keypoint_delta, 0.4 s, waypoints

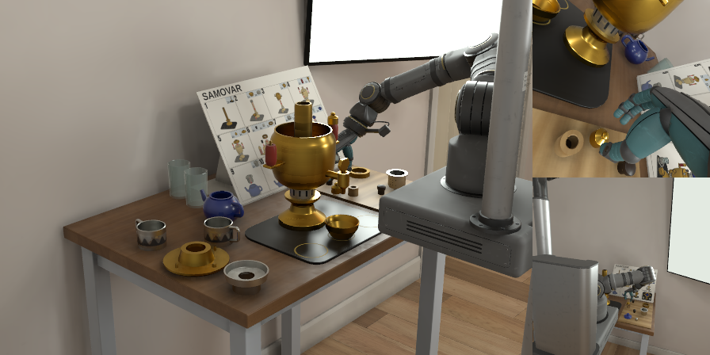R 173 675 1838, 0 100 0, -94 0 -33, 37, tips 13 14 104, 20 64 105, 6 64 105. Base. Camera 730, 0 35 94, 100 1 0

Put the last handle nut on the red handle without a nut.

R500532500506500504498501501t500500500i500500500m500500500
